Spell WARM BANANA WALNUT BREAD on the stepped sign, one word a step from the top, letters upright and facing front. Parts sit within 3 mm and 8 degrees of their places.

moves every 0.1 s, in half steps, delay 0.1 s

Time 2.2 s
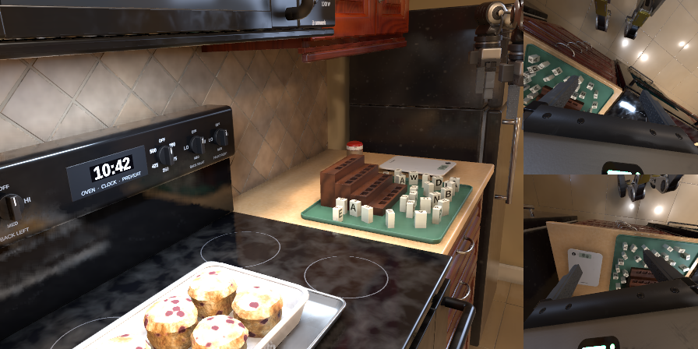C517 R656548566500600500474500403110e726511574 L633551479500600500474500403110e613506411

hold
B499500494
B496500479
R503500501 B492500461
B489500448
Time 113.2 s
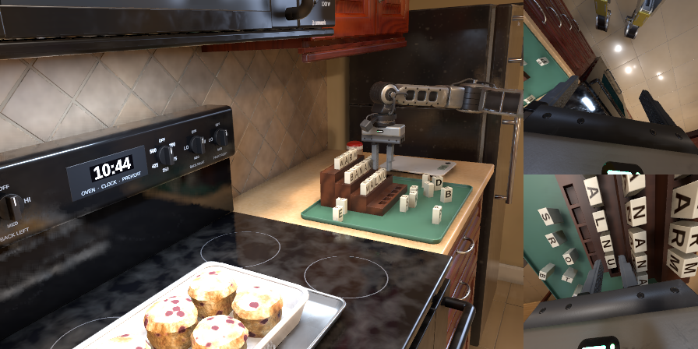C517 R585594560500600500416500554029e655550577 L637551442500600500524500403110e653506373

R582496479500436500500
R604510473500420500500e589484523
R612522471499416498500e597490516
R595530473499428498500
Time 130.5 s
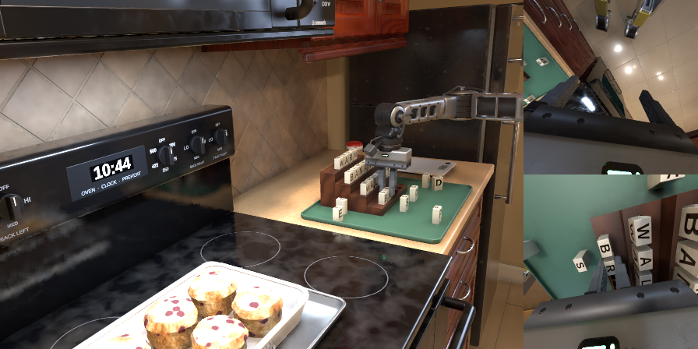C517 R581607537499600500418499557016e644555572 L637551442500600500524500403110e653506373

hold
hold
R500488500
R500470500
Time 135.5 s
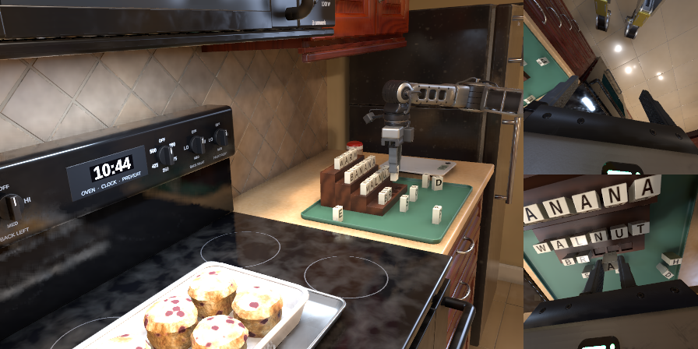C517 R591597550500600500557500582025e656550578 L637550443500600500524500403110e653506373

R500528500
R500512500
hold
hold
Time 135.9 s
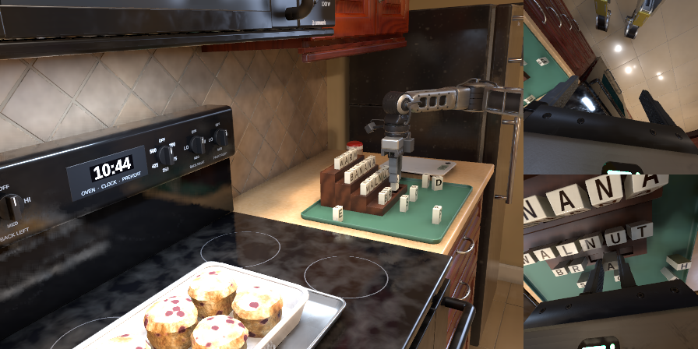C517 R591602550500600500557500582025e657550578 L637550443500600500524500403110e653506373

R500504500
R500510500498500501500
R500516500
R500520500
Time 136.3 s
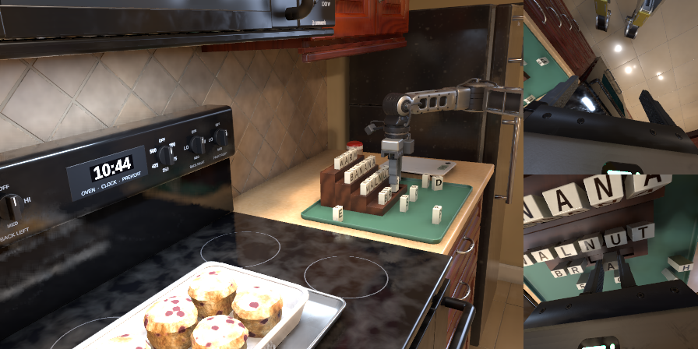C517 R591604550500600500557500582025e657550578 L637550443500600500524500403110e653506373

R500516500
R500510500
R500504500
hold
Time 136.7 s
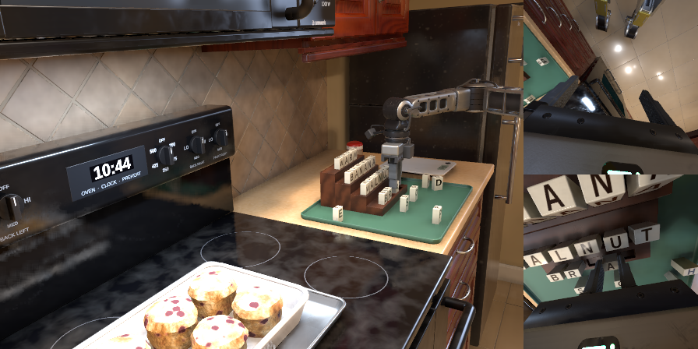C517 R591606550499600500557500582025e657550578 L637550442500600500524500403110e653506373

hold
R500502500499500498514
hold
hold
hold
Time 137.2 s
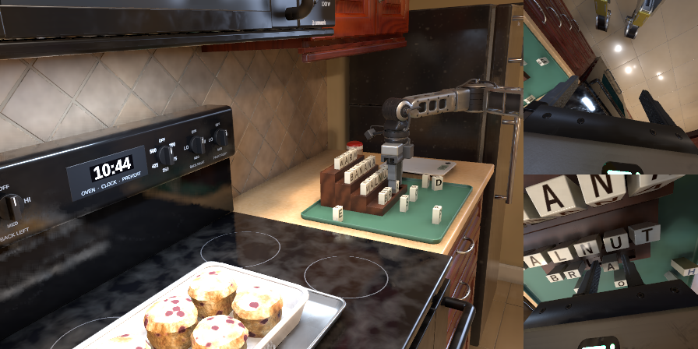C517 R591606550500600499557500582039e657551578 L637551443500600500524500403110e653506373

R500490500
R500470500
R494454494500494500500
R483444487501486502500
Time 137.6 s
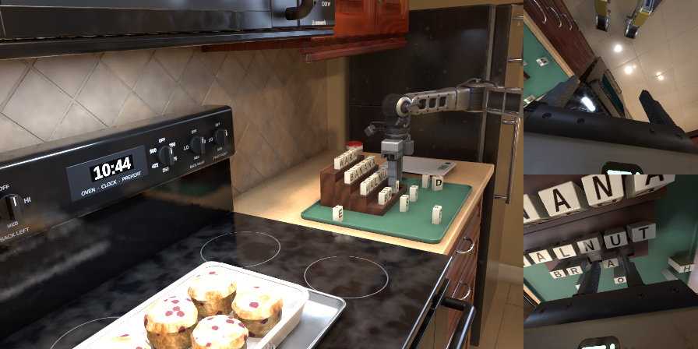C517 R590601550500600499556500583039e656550578 L637550443500600500524500403110e653506373

R465444474500468500490
R441446457500446500500e425506469
R417454439500424500500e400504449
R396464423500406500500e386498429
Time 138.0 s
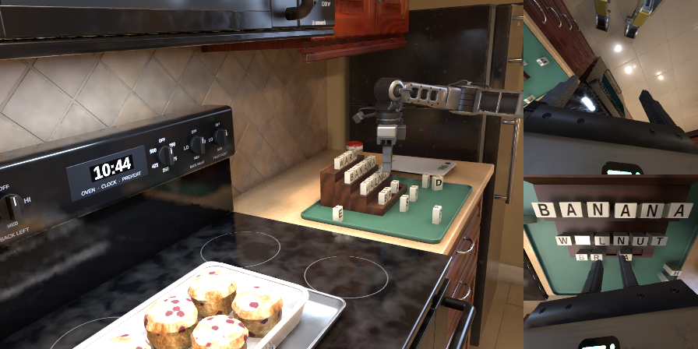C517 R578590541500600499522501598029e642551571 L637550443500600500524500403110e653505373

R387478415503396501500
R383490412501392502500
R394510420501400502500
R408530431501414502500
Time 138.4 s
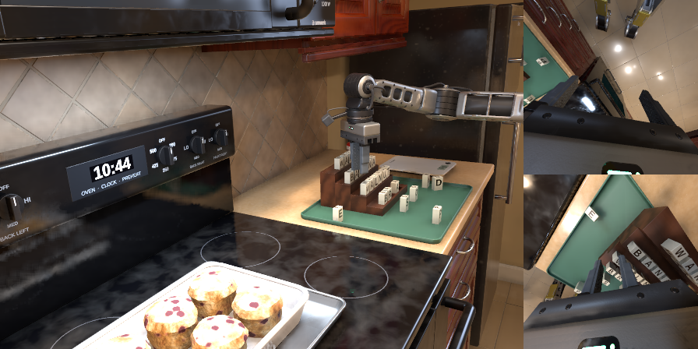C517 R555587524501600500449500586029e619550550 L637550442500600500524500403110e653506373

R429546448499434503500
R452558468499456503500
R473560485501476502500
R488556495
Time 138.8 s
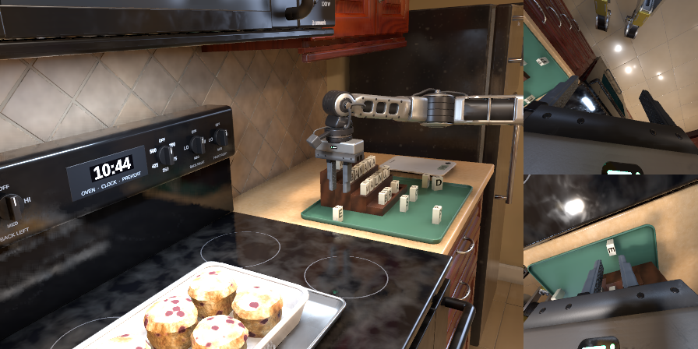C517 R544598515500600500422500562029e612552537 L637551443500600500524500403110e653506373

R497542499
R501524502498500501500
hold
R500502500
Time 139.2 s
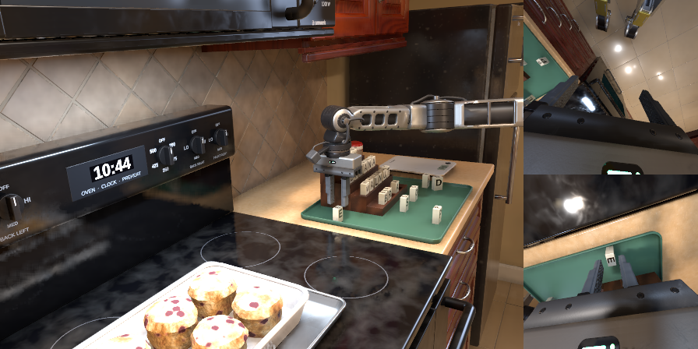C517 R544604515500600500421500562029e612555537 L637550443500600500524500403110e653506373

hold
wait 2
R500504500
R500512500
R500526500
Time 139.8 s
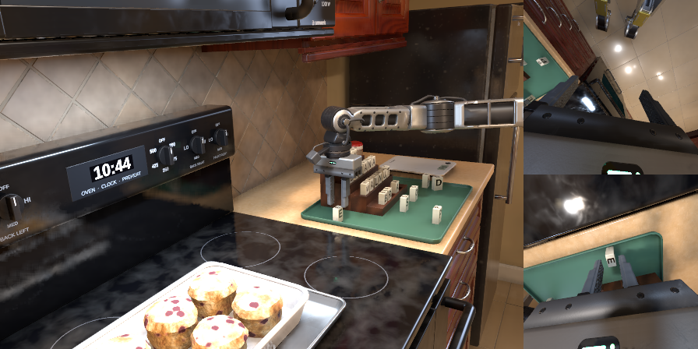C517 R543605515500600500421500562029e612556537 L637550442500600500524500403110e653506373

R500536500
R500528500
R500514500500502500471
hold
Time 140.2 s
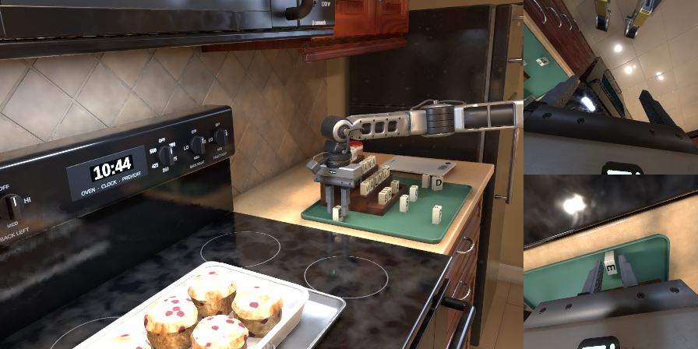C517 R543610515500600500422500562023e612558537 L637551443500600500524500403110e653506373

hold
hold
R498498501
R498482501
R502464499
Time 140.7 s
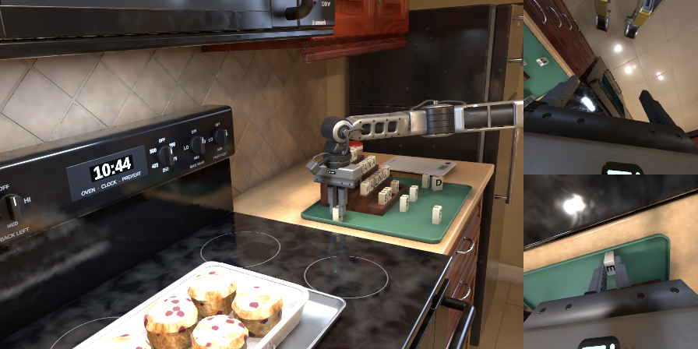C517 R543609515500600500422500562015e612557537 L637551443500600500524500403110e653506373

R512450493
R526444490500498500500
R553446493
R579450506500498500500
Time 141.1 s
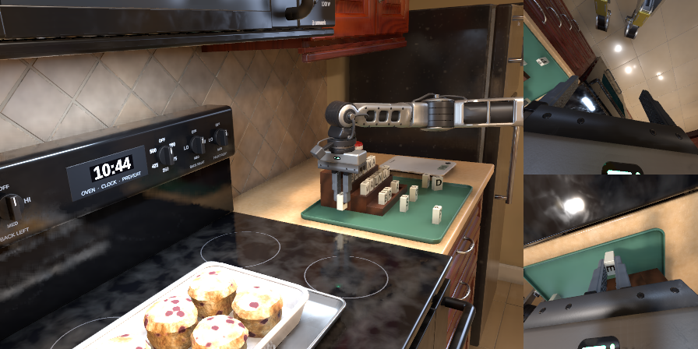C517 R549598514500600500421500562015e615554543 L637551442500600500524500403110e653506373

R599462536500496500500
R607472563499496498500
R606484585498496497500
R596492595501496497500
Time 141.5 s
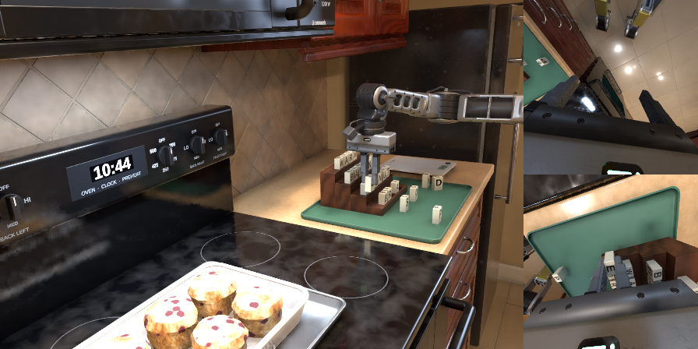C517 R571591525499600500420499559015e630553563 L637551443500600500524500403110e653506373

R579504591501496497500
R562514577499496498500
R543526556
R525536536
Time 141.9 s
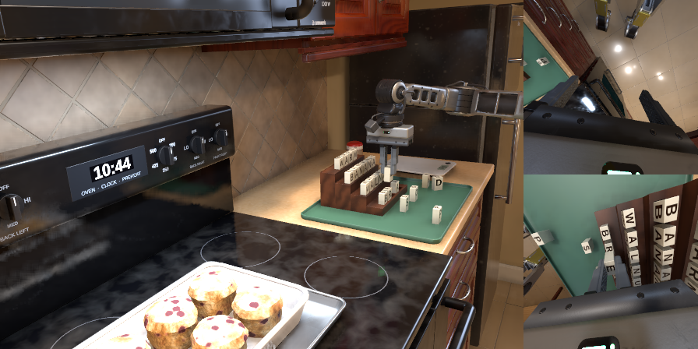C517 R584594541500600500418500557015e647552574 L637550443500600500524500403110e653506373

R512546516
R503548505
R500534500
R498516501
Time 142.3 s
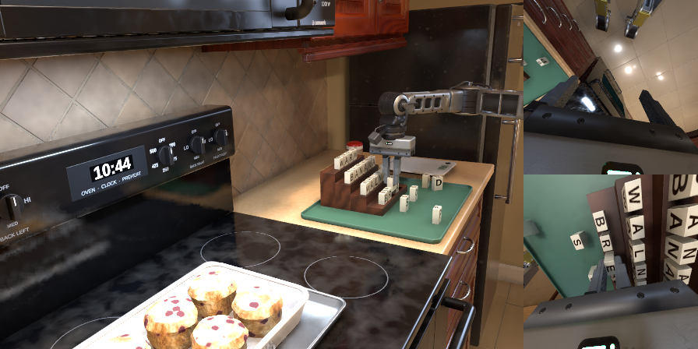C517 R586603543500600500418500557015e650552575 L637551443500600500524500403110e653506373

hold
R500500500
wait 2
R500504500
R500510500
